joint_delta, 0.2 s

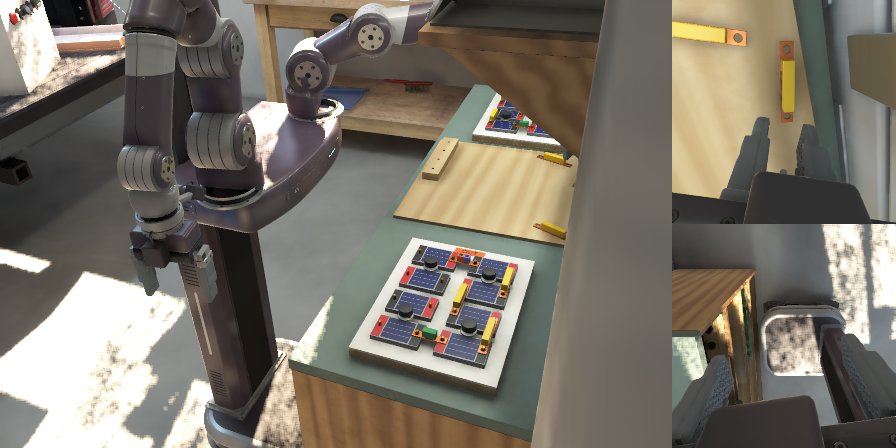R joints 80 -8 31 127 1 31 -1, 102 -422 158, 0 1 -100, -99 -17 0, 94. L joints 17 61 11 47 0 51 50, 633 360 85, 18 5 -98, 91 -39 14, 26. Torso joints 726. Base. Camera 681 -1010 782, -37 75 -56, 91 40 -7

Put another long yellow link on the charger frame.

R500500500500499499501500 L514566468433503511571500 B500500500
